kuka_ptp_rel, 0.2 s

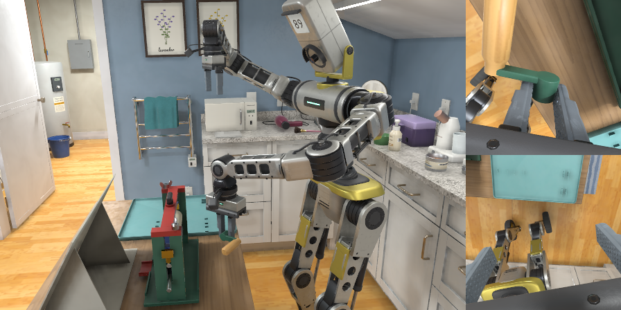R joints 124 50 -87 98 -62 115 -125, 382 -237 481, 0 0 -100, 0 -100 0, 110. L joints 73 29 -91 83 -103 80 -91, 484 125 99, 0 0 -100, 55 -83 0, 23. Torso joints 468. Base. Camera 833 1055 635, -36 -89 -28, -93 38 -2

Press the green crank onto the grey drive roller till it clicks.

L: GRIP(0.3)
SET_base({forward 22.7, left 0.5, turn_left 5.07})
